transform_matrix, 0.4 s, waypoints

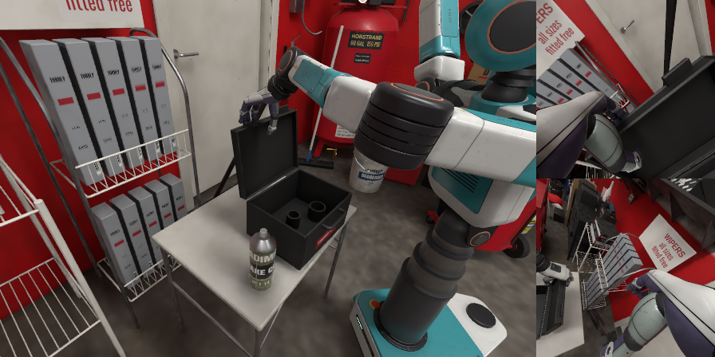R 425 -458 1302, 0 0 -100, 100 0 0, 93, tips 15 -10 122, 21 103 119, 4 105 123, -13 105 119, -28 101 98. L 552 -250 945, 7 -7 -100, -66 74 -10, 53, tips 15 -13 122, 21 -81 123, 4 -81 123, -12 -82 120, -28 -86 105. Camera 631 474 1237, -13 -83 -55, -99 12 5
right matrix: 0.001 1.000 0.002 0.425 1.000 -0.001 0.000 -0.458 0.000 0.002 -1.000 1.302; gripper: 0.093; thumb: 0.015 -0.010 0.122; index: 0.021 0.103 0.119; middle: 0.004 0.105 0.123; ring: -0.013 0.105 0.119; little: -0.028 0.101 0.098
left matrix: -0.746 -0.663 0.066 0.552 -0.666 0.742 -0.073 -0.250 -0.001 -0.098 -0.995 0.945; gripper: 0.053; thumb: 0.015 -0.013 0.122; index: 0.021 -0.081 0.123; middle: 0.004 -0.081 0.123; ring: -0.012 -0.082 0.120; little: -0.028 -0.086 0.105

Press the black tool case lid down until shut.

right matrix: 0.001 1.000 0.002 0.425 1.000 -0.001 0.000 -0.457 0.000 0.002 -1.000 1.302
left matrix: -0.746 -0.653 0.134 0.518 -0.666 0.731 -0.149 -0.212 -0.001 -0.200 -0.980 0.943; gripper: 0.045; thumb: 0.015 -0.017 0.122; index: 0.020 -0.081 0.123; middle: 0.004 -0.073 0.123; ring: -0.012 -0.074 0.120; little: -0.028 -0.076 0.107
